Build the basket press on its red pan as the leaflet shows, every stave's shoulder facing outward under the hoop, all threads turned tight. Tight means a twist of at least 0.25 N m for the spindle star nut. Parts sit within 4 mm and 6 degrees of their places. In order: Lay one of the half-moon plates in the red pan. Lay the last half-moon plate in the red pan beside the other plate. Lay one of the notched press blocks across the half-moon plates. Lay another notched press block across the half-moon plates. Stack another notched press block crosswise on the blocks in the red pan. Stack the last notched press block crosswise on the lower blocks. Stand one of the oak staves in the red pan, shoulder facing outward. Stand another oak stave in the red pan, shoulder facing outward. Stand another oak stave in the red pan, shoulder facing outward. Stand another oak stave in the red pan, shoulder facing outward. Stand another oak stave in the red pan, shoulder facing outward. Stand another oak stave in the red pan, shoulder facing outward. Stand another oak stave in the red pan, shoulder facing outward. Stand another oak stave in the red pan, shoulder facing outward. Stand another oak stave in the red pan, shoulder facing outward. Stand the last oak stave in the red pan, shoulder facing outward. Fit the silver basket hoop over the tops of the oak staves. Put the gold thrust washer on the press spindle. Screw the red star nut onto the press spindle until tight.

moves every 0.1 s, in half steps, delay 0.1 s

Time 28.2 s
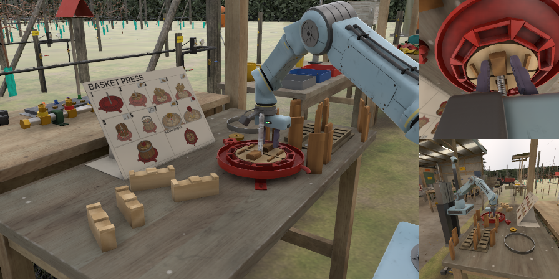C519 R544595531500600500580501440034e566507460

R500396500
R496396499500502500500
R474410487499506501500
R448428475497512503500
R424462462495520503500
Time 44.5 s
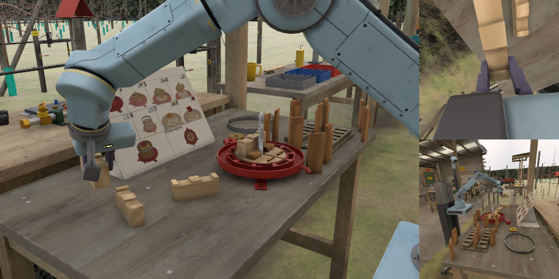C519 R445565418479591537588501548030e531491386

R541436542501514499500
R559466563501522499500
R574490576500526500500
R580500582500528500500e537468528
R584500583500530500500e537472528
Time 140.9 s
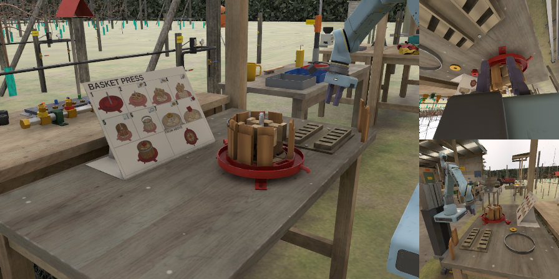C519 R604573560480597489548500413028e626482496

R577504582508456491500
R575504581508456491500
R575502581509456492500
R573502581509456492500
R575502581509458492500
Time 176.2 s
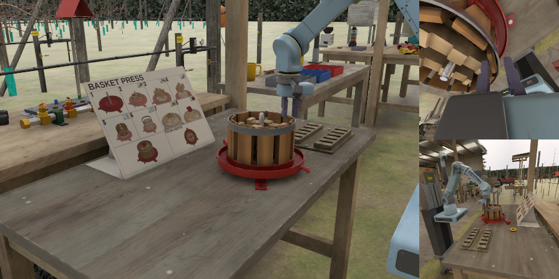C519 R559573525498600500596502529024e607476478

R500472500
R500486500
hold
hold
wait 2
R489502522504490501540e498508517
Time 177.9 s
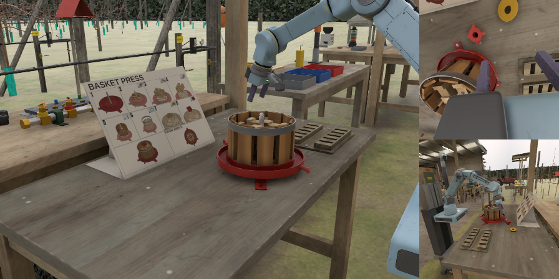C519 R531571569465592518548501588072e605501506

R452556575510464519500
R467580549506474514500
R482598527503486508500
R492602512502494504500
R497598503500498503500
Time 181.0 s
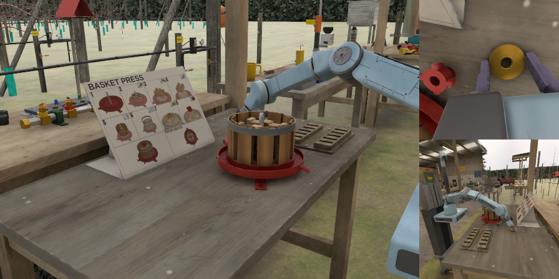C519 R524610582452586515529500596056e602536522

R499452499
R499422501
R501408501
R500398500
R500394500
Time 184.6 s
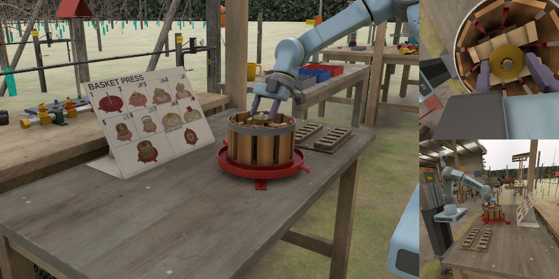C519 R544575513464586465432501573056e631493509

R500512500e499506504
Re499502501
hold
hold
R500502500500500500510
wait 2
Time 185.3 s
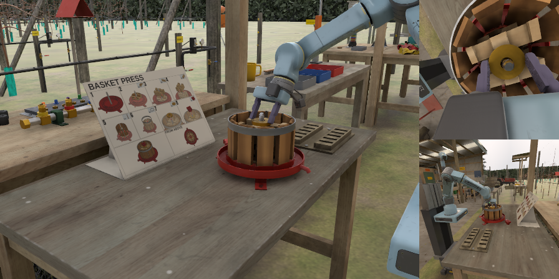C519 R544576512463586466432500573060e631494509

hold
hold
hold
R501482499
R503460500501498499500
R495440514505490497500
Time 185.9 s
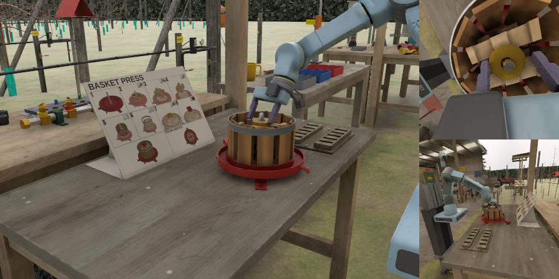C519 R544574512464587465432501573066e632492508

R485436538509478492500
R474458565518462486500
R465488587523450483496
R460504596526448483500
R460506599528446487500
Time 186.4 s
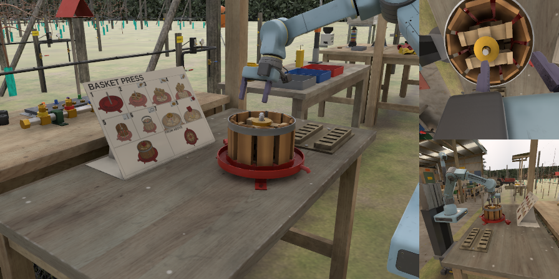C519 R538563528483594470413500549062e615498508

R460506596531446490500
R459512597531446493500
R460530593529448494500
R465556584527454497500
R474582562521466500500
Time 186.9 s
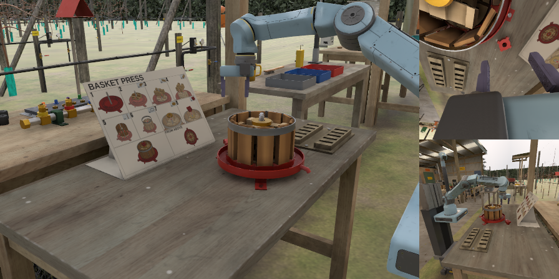C519 R528567553500600492400500503062e592517509

R487602536513480501500
R494612516504490501500
R498610506501496501500e507550525
R499590501
R501566499
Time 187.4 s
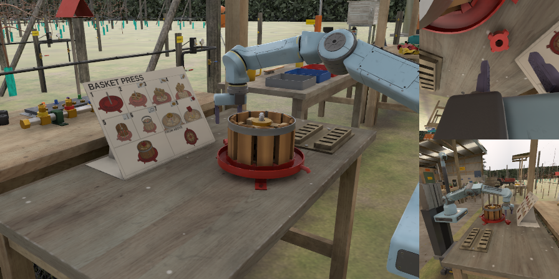C519 R525594560500600500401500489062e590530514

R501540499
R500518500
hold
hold
hold
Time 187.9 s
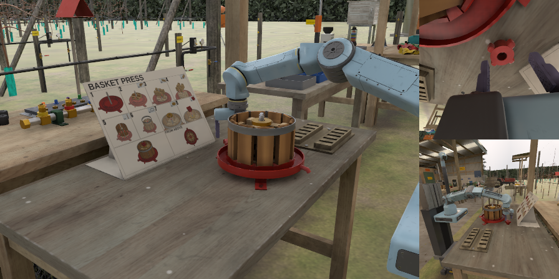C519 R525601560500600500401500489062e590533515

hold
R501514499
R501528499
R500536500
R499534499
R496526499
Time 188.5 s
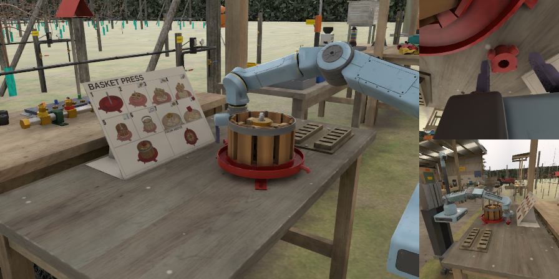C519 R525609560500600500401500490062e590536515

R496516499
R496506499
hold
hold
R500500500500500500460
R500500500500500500460
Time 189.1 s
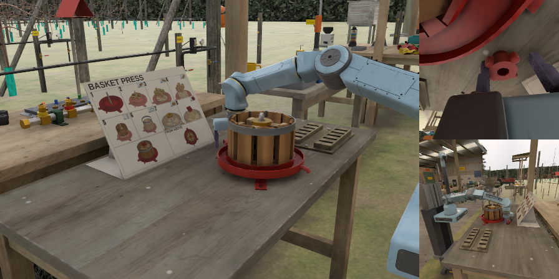C519 R525610560500600500401500489062e589538515

R500500500500500500460
R500500500500500500460
R500500500500500500460
R500500500500500500490
R500500500500500500490
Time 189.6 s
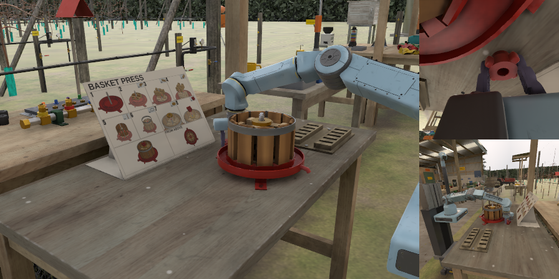C519 R525610560500600500401500489040e589538515

R500500500500500500490
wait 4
R500476500
R500448500
R499416501
R500398500
R501388496
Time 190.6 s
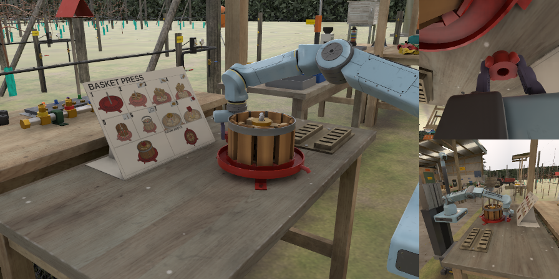C519 R525598560500600500401500489040e590529513

R506392487500496500500e512446487
R515400468500490500500
R528412447500486500500
R536434430500482500500
R541454421500478500500
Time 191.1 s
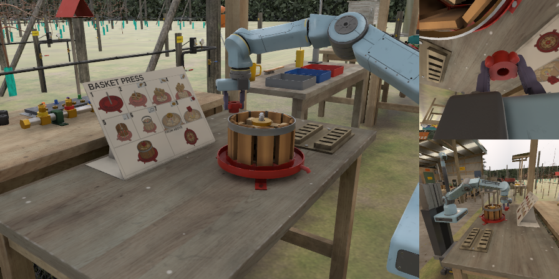C519 R529571551500600501402500481040e599508508

R545466414497476500500
R547470408497474500500
R547472405500474500500e562434472
R544474411500476500500
R532492437499482501500
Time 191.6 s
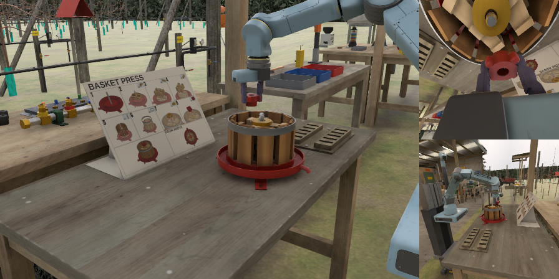C519 R541563527500600501409501459040e616489501

R516512466499490501500
R506516487
R501506496
hold
hold
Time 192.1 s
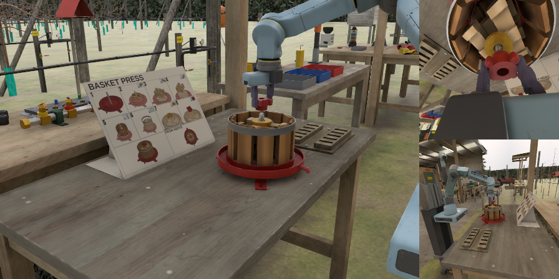C519 R544565520500600500412500453040e618488500

R500500500
hold
hold
hold
R503506500
R504516498
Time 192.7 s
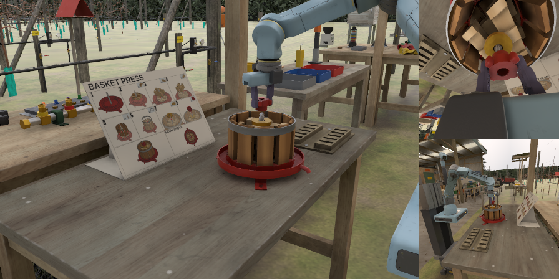C519 R544565520500600500412500453040e618488501

R503520500
R501516499
hold
hold
R502502491499544499500e480474466
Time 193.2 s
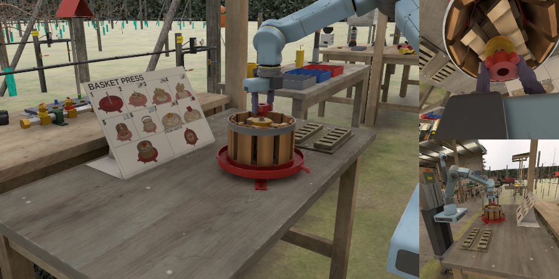C519 R545569520500600500412500453040e618489502

R502502483500588500500e462452431
R499502480500606500500e464460436
R496502480500604500500
R492502482500606500500
R489500482500606500500
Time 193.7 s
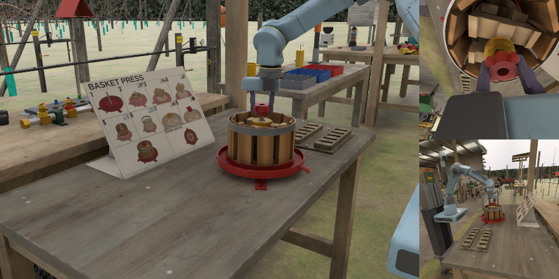C519 R544569516500600500409500541040e611480488

R486500485500608500500
R484500488500610500500
R483500493500608500500
R483500495500608500500
R482500500500610500500
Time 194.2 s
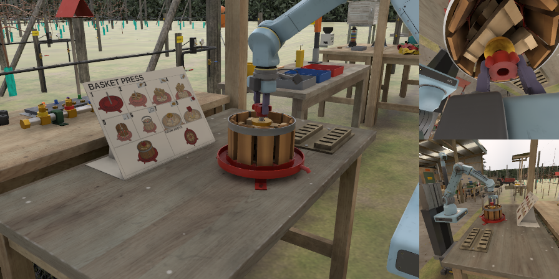C519 R540569513500600500486500599040e603479480

R482500502500608500500
R483500507500608500500
R485500511500608500500
R488500513500608500500
R491500516500608500500e478508491
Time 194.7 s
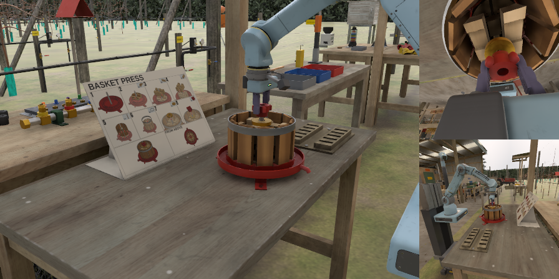C519 R535569516500600500576500565040e595480475

R495500517500608500500
R498500517500606500500
R502500518500610500500
R505500518501610501500
R509500516501608501500
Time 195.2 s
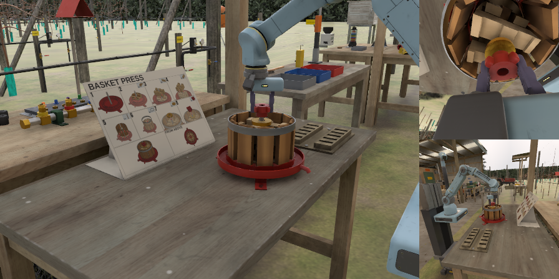C519 R535569521500600500595500470040e590482472

R512500513501608501500
R515500510501606501500
R517500507500608500500
R517500505501608499500
R518500500501608499500
